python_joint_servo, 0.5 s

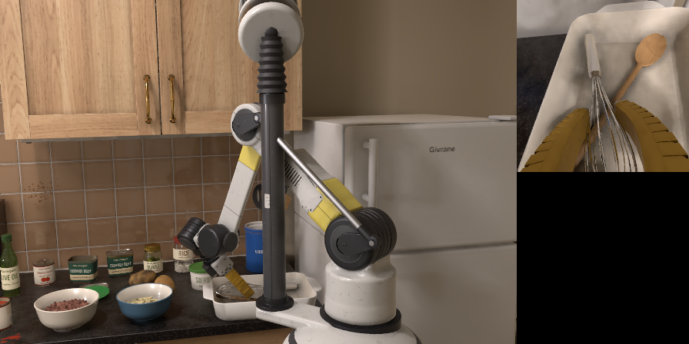R joints -84 50 156 -36 104 -68, 229 449 38, 55 -30 -78, -53 -85 -5, 36. Torso joints 230. Camera -989 -427 625, 82 55 -15, 56 -83 -2
arm.servo_j([-1.463, 0.879, 2.720, -0.634, 1.810, -1.182])
arm.gripper.move(0.036)
torso.move(0.230)

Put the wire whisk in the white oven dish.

arm.servo_j([-1.465, 0.910, 2.744, -0.632, 1.813, -1.181])
arm.gripper.move(0.000)
